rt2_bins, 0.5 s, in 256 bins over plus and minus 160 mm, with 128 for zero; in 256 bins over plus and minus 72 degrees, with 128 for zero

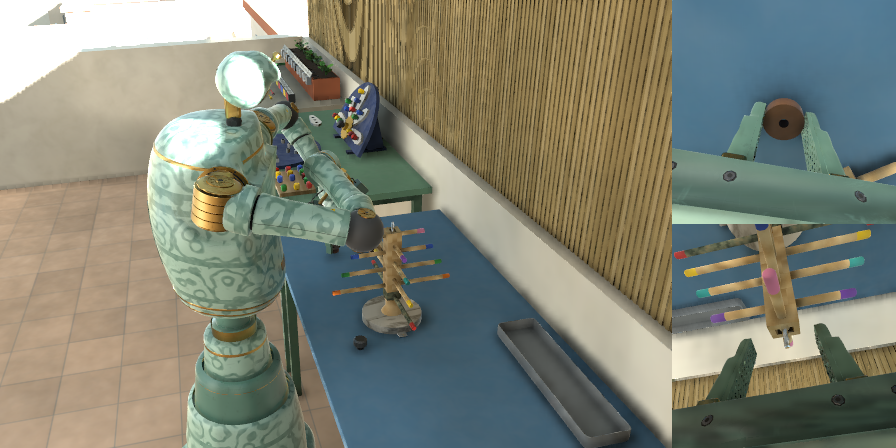R 388 64 318, 61 19 -77, -31 95 -1, 59. L 256 437 36, -1 2 -100, 49 87 1, 37. Base. Camera 376 -1483 1058, -5 90 -44, 100 4 -3

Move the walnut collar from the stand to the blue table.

0 129 129 129 128 127 125 118 128 128 128 128 128 128 193 128 128 128
